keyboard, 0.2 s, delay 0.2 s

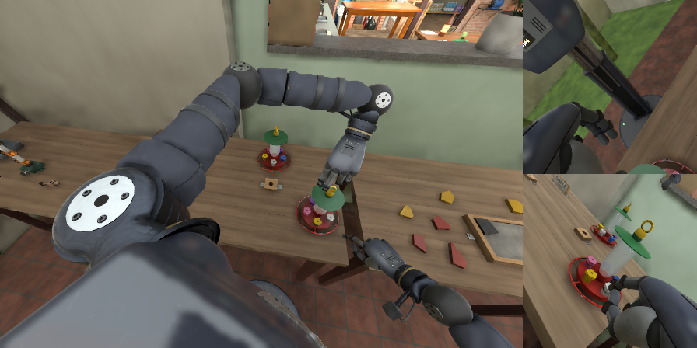R 317 614 147, -9 96 25, -32 -26 91, 0, tips 33 78 94, 29 110 121, 5 40 64, -10 38 58, -22 37 54. L 194 411 305, 1 100 0, 55 0 83, 40, tips 16 -19 124, 24 -75 126, 7 -74 126, -10 -40 66, -22 -40 59. Base. Head 41 52. Camera 1508, 0 79 62, 100 0 0

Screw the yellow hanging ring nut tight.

esc
